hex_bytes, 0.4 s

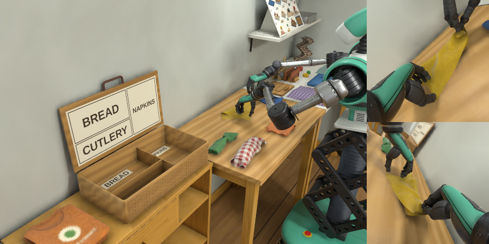R 412 835 1966, -31 95 -10, -89 -32 -31, 0, tips 16 43 124, 24 49 125, 4 50 127, -13 47 122, -28 49 109. L 352 874 1780, -3 100 4, 71 5 -70, 41, tips 15 -19 125, 21 -74 126, 4 -74 126, -13 -75 122, -28 -77 109. Base. Camera 1712, 0 46 89, 100 0 0

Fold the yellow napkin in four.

800800800800800800FFF80080080080080080080080080080080080080080080080584B8437D37DD60F94A800800800800800800800800800800800800800800800800800800
